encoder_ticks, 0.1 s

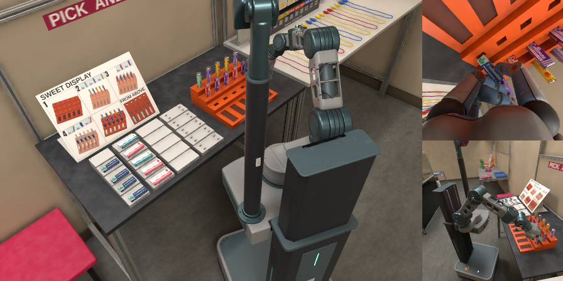R joints 87 -77 33 92 -26 22 -30, 631 -122 951, 54 32 -78, 61 49 62, 0, tips 0 23 127, 21 0 162, 0 -18 94, -16 0 159. Torso joints 575. Base. Camera -615 425 1875, 68 -18 -71, -31 -95 -6
3036,1174,2425,3094,1750,2294,1705,0,0,23,127,21,0,162,0,-18,94,-16,0,159,575,0,0,2048

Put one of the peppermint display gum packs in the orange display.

3020,1220,2452,3059,1687,2330,1698,0,0,28,121,9,0,158,0,-23,94,-2,0,152,575,0,0,2048
